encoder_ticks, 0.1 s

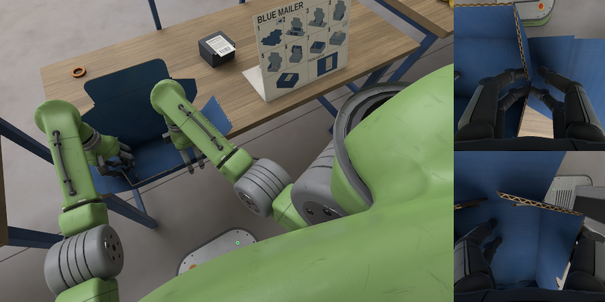R joints -17 -22 81 45 62 -146 -103, 432 -76 825, -14 1 -99, -99 0 14, 104, tips 19 -61 147, 18 60 147, -18 60 147, -18 -59 147. L joints -5 -12 78 39 66 -144 -27, 486 123 841, -12 -14 -98, 2 99 -14, 13, tips 19 20 147, 18 -9 141, -18 -8 143, -18 6 142. Torso joints 658. Base. Camera 84 -30 1485, 40 -22 -89, -48 -88 0
1856,1800,2970,2562,2751,387,871,104,19,-61,147,18,60,147,-18,60,147,-18,-59,147,1988,1914,2934,2489,2798,411,1742,13,19,20,147,18,-9,141,-18,-8,143,-18,6,142,658,0,0,2048

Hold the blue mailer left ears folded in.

1859,1830,2954,2513,2766,376,878,102,19,-59,147,18,59,146,-18,60,147,-18,-59,148,1988,1922,2930,2484,2798,412,1743,4,19,20,147,18,0,137,-18,5,136,-18,-6,136,657,0,0,2048
